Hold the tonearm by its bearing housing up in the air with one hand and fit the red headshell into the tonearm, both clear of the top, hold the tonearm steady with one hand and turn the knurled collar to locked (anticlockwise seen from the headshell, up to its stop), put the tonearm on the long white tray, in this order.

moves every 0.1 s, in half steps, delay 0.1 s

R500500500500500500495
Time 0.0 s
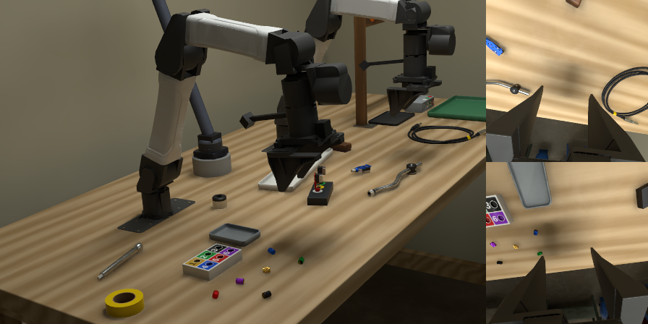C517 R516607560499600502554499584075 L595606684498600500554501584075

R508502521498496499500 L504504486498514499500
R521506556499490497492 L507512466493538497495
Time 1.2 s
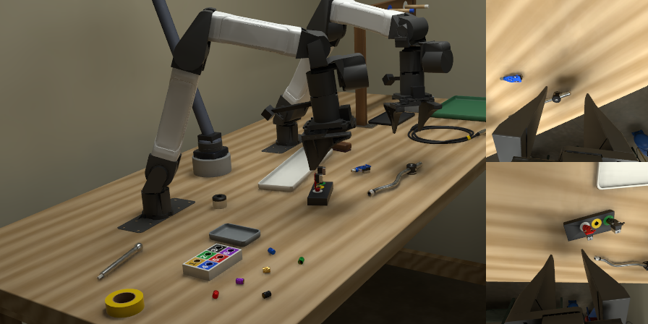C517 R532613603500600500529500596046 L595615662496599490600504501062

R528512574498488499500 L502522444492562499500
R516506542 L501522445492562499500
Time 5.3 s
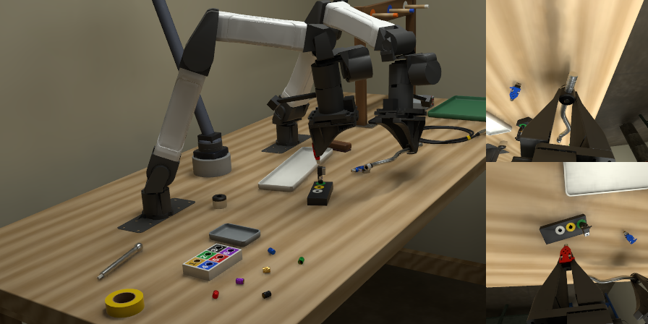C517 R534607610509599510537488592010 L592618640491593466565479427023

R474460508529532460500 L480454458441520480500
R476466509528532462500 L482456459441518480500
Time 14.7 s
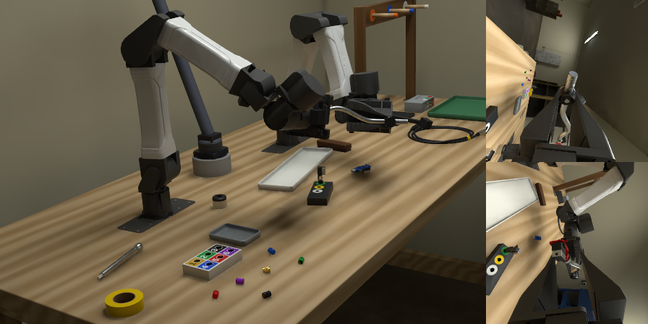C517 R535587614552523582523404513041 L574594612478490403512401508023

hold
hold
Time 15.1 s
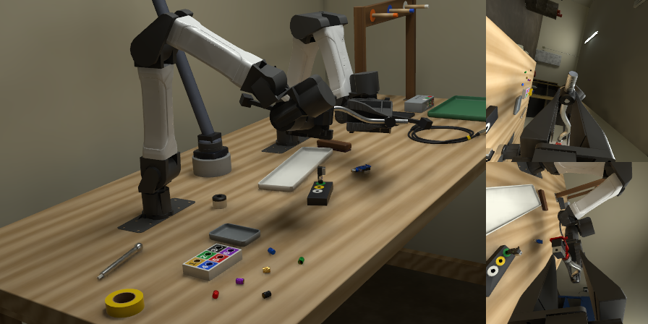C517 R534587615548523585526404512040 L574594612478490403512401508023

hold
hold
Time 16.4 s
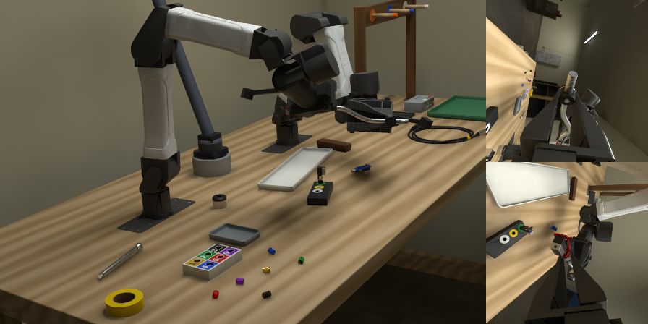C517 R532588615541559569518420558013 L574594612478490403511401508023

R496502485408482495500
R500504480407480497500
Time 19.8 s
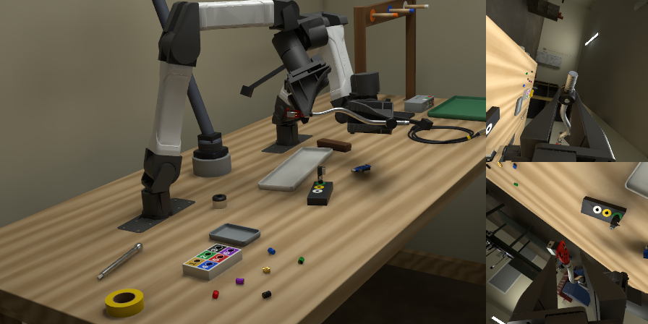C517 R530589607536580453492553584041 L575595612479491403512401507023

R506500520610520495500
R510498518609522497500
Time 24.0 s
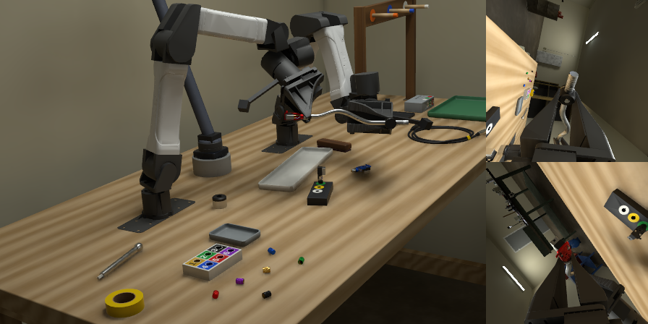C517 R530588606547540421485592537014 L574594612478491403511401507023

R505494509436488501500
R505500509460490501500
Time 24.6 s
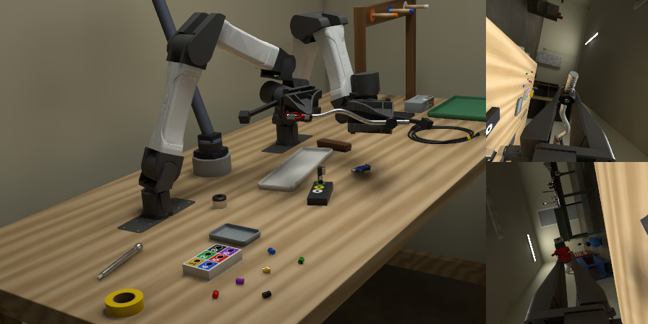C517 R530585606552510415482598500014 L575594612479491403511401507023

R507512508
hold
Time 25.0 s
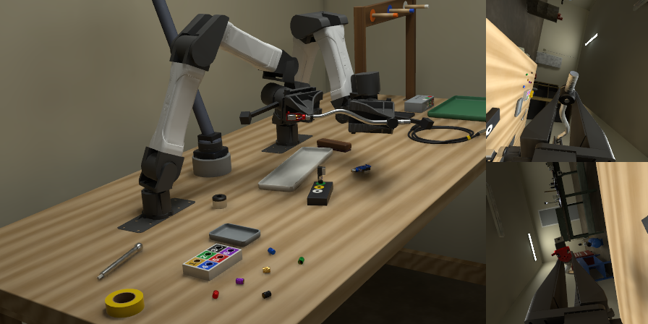C517 R529585605552509415481598499014 L576594613480491402511401507023

hold
hold
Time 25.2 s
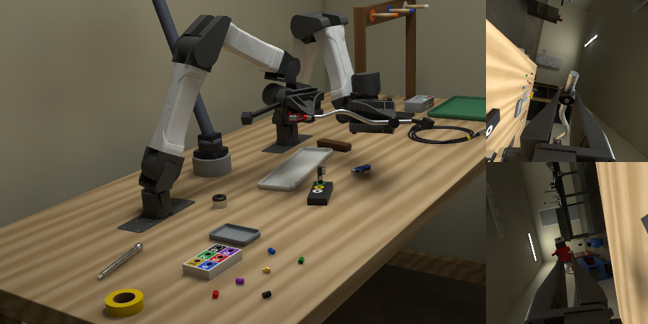C517 R530585606552509415481598499014 L576594613481491402511401507023

hold
R484502506510494498489
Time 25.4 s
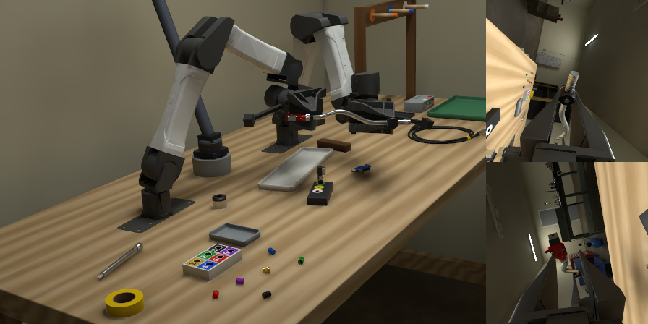C517 R530586606552509415482598499040 L575594612480491403511401507023

R445496501526486496500
R406488490544478491516
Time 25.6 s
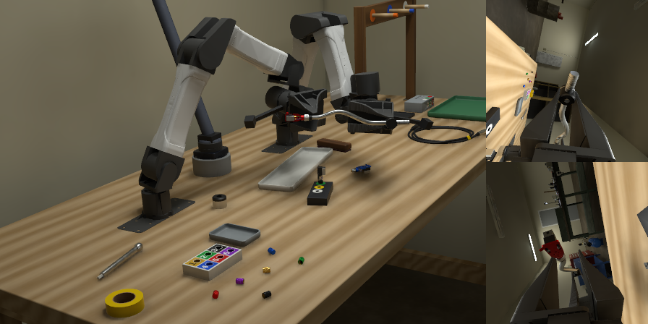C517 R530587606553511416482598501029 L574594612478491403511401507023

R395486481551476490500
R414498461548480491500
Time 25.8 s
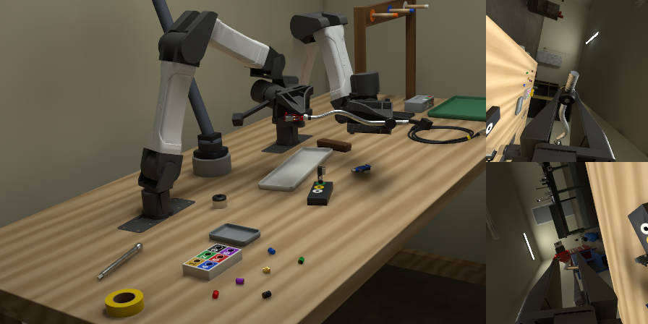C517 R520586606560522423484597516045 L574594612478491403511401507023

R439520435543490498500
R457528410542496504500
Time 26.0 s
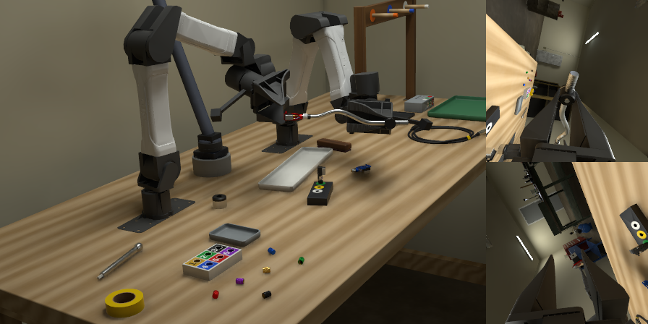C517 R515585603564530429487595528045 L574594612478491403512401507023

R472530397541498506500
R482528395545498503500 L488490517505496502500
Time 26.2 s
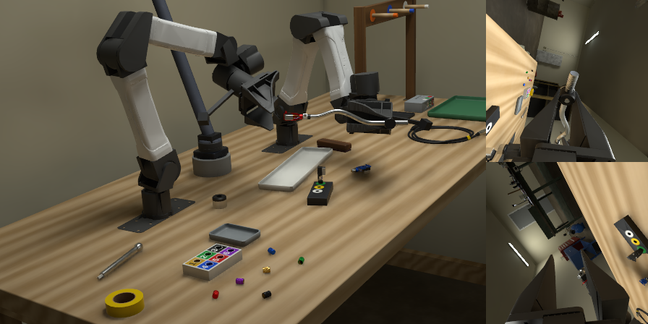C517 R510588595565540435485590541045 L574594612478491403512401507023

R486526395547500499500 L478512547525484513500
R487522393547502497500 L465526576542474524500
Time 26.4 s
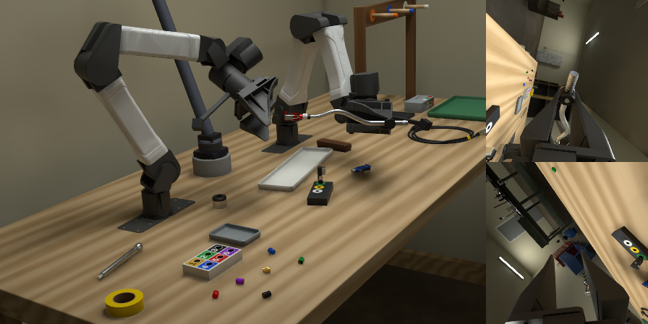C517 R509590586564551443484582554045 L574595613479492403513401505023

R490516397547502497500 L456524588547472528500
R492512422539500496500 L452522590547472528500
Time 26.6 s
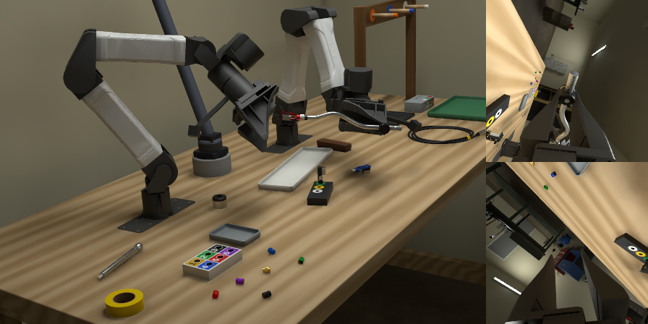C517 R507593573563561452486570570045 L570600621489509401523404488023

R500498456522498495500 L450528591548472529500
L450530589548472529500
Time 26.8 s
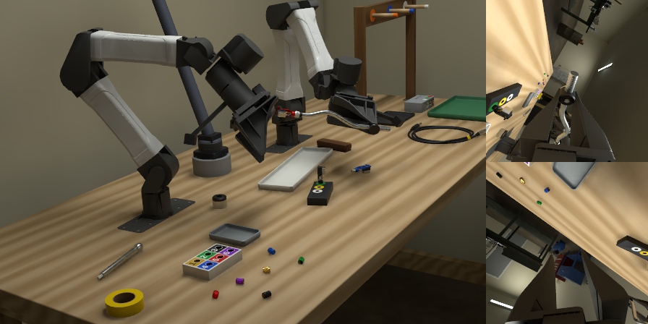C517 R505596567562567459486561578045 L567601628494520402531407479023

L454522587547474528500
L456516588545474527500
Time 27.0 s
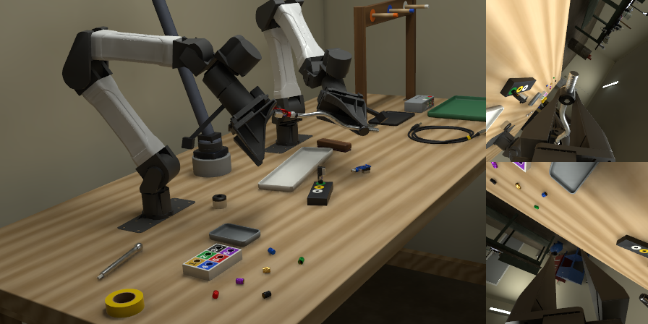C517 R505596566561569462485558580045 L562604636500536407541415467023

L456508583542472528500
L453504580540472527500
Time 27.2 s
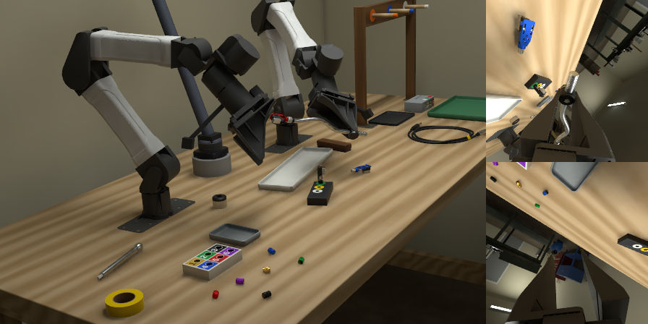C517 R506595566562568462486558580045 L558609645503552415552427457023

L452504577539474526500
L453510580541474525500
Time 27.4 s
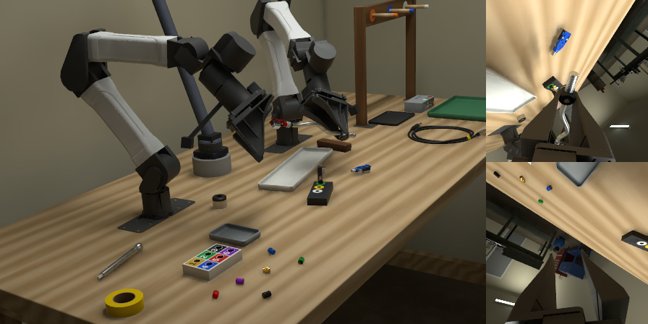C517 R506594566563568462486558580045 L552612656505569428565443450023

L455516580545472527500
L452520581547472528500
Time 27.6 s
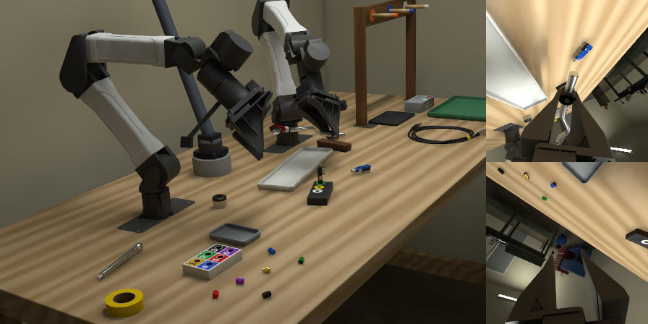C517 R506594566562568462486558580045 L548614663504577437572454448023

L447520577546474530500
L446522581545474531500
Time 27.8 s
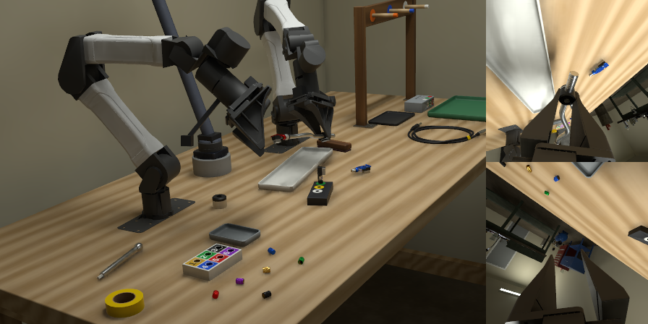C517 R506594566562568462487558580045 L544617672501587451580470448023

L444524589548472531500
L456518572538478524500
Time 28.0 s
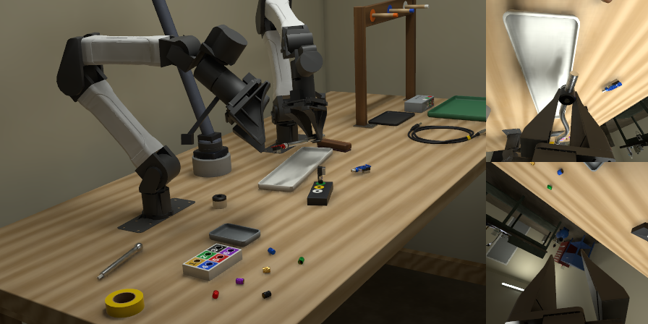C517 R506594566563568462487558580045 L538621682494595470588491453023

L472508538519488515500
L487502509506496507500
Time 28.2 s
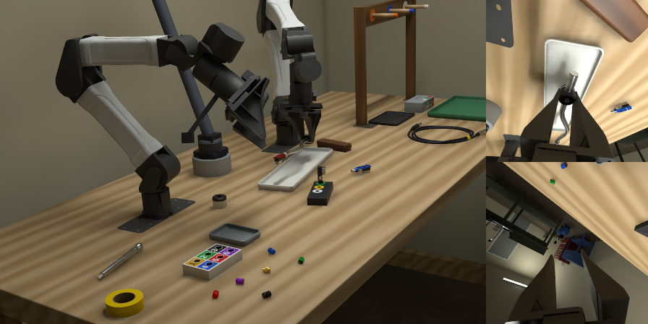C517 R506593566564567461488559580045 L534623689489598481591502459023

hold
hold
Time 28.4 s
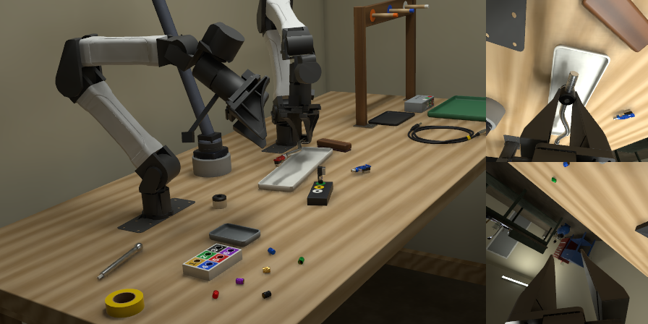C517 R506593566564566461488559580045 L534623690489598482591503459023

L498520495502498505500
L500536491504496506500
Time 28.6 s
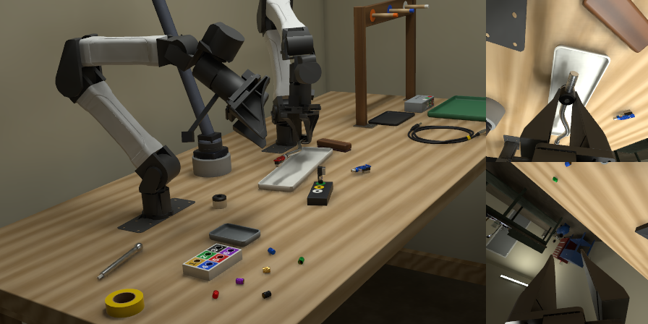C517 R506593566564566461488559580045 L534623690489598482591503460023

L500544491
L500536496500498504500
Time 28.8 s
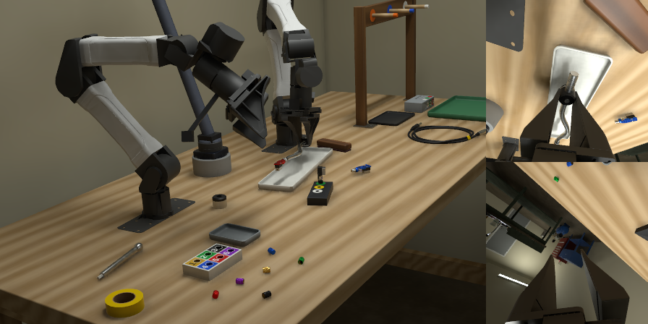C517 R506593566564566461488559580045 L534627689487598484592505461023

L498530495
L497528497
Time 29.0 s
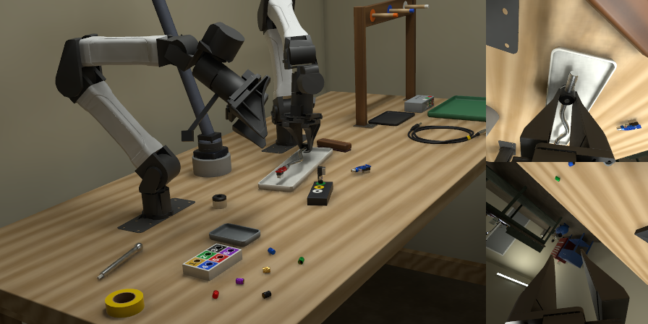C517 R506593566564566461488559580045 L534629689487598484592506461023

L497524497
L497518497
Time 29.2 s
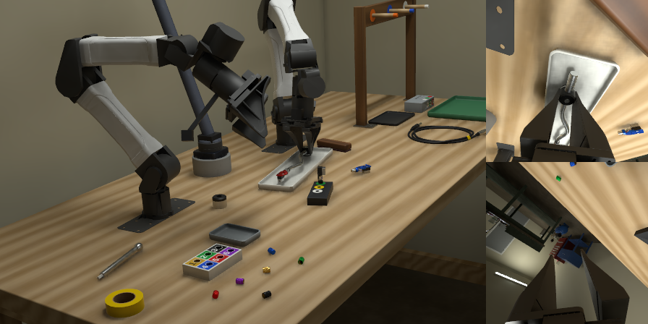C517 R506593566564566461487559580045 L534631689487598484592506461023

L498512495
hold
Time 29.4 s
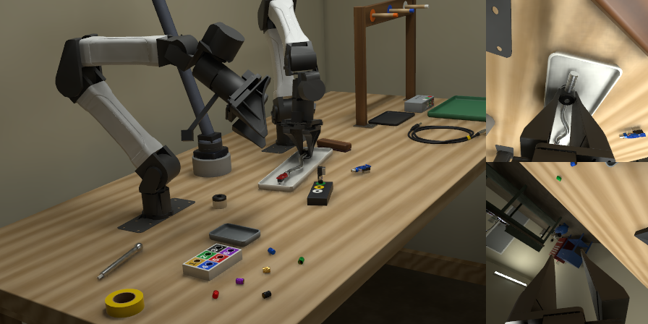C517 R506593566564566461487559579045 L534633689487598484592506461023

hold
L496512494499502502510
L496512494499504502515
hold
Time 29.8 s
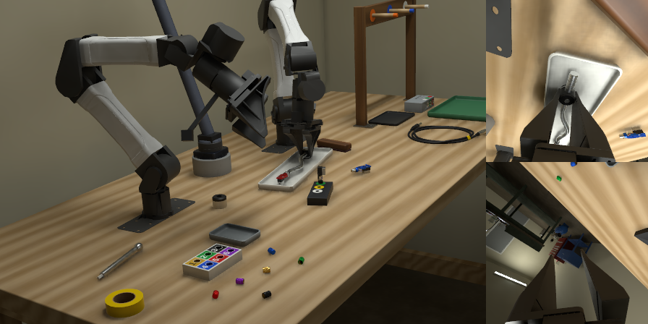C517 R506593566564566461487559579045 L534633689487598484592506461027

L497504497497502501504
L499474497496500500500
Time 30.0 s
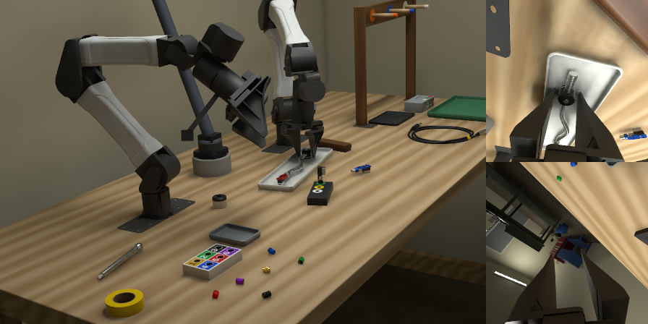C517 R506593566564566461487559579045 L534633688487598485592506461038

L505440498496496498500
L508418497496498498500
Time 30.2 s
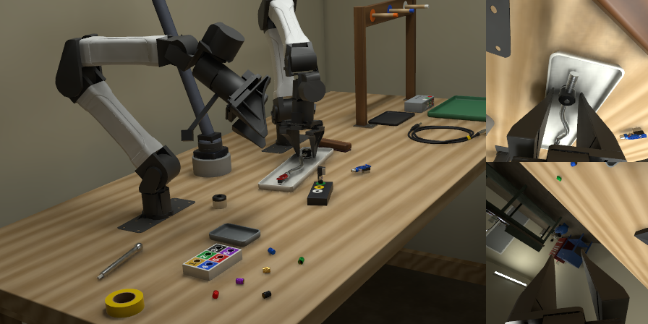C517 R506593566564566461487559579045 L534631689487598485592507461042

L514416498494500499500
L528422511
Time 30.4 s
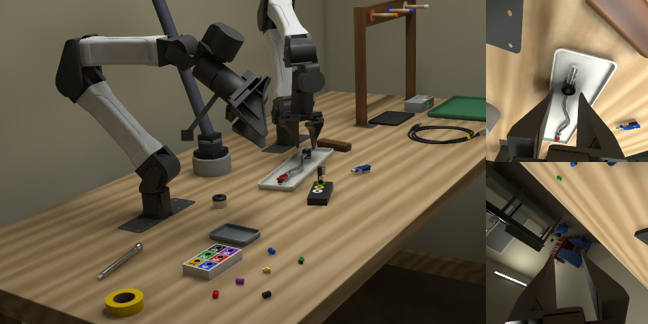C517 R506593566564566461487559579045 L534625689487598484592506462042

L543426522
L549428527499500502500
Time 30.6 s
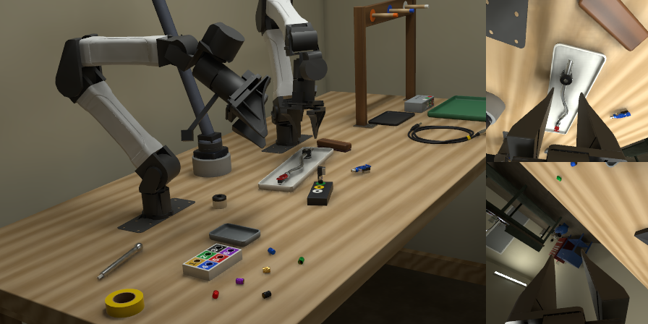C517 R506593566564566461487559579045 L536618690487598483592505461042

L547434526501502503500
L532454517
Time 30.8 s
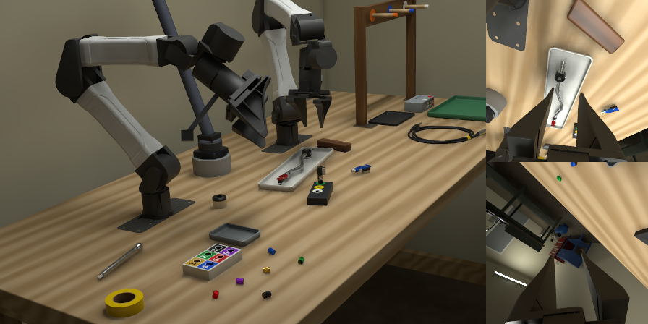C517 R506593566564566461487559579045 L541612692487598484592506462042

L514478508
hold
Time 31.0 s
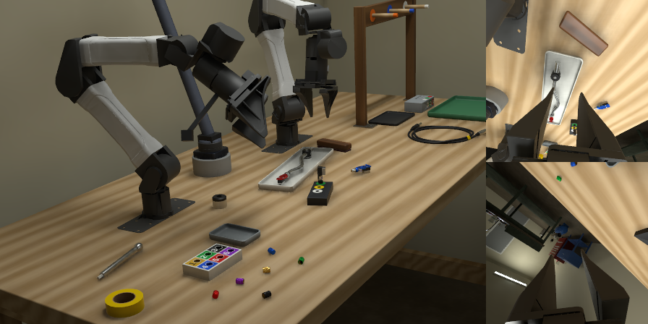C517 R506593566564566461487559579045 L545607694487598484592506461042

hold
hold
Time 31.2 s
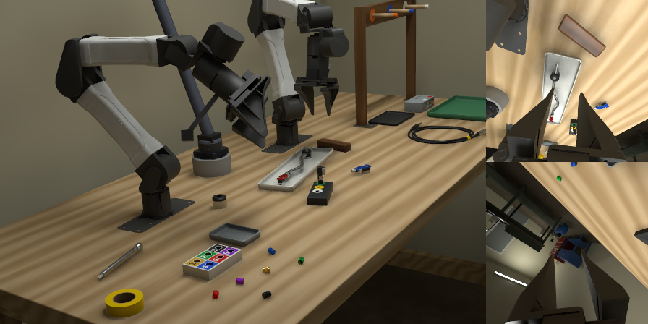C517 R506593566564566461487559579045 L545607695487598484592506461042

hold
hold
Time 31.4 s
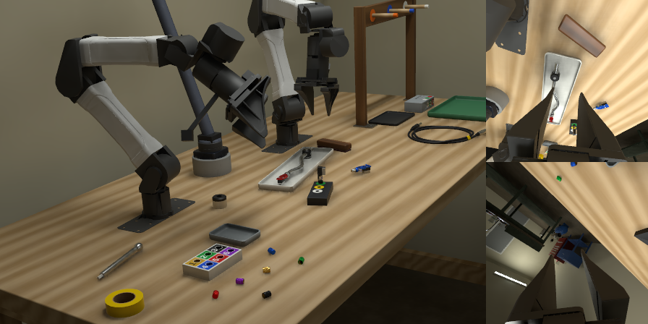C517 R506593566564566461487559579045 L545607695487598484592506461042

hold
hold
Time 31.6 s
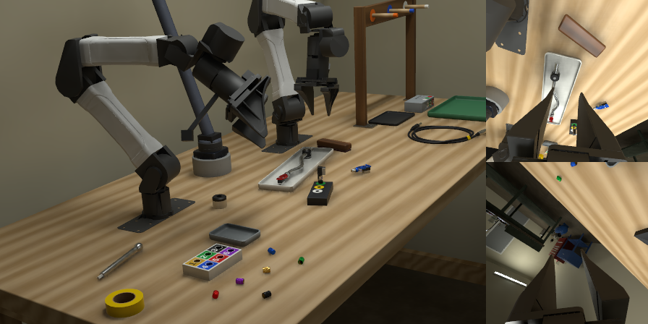C517 R506593566564566461487559579045 L545607695487598484592506461042

hold
hold
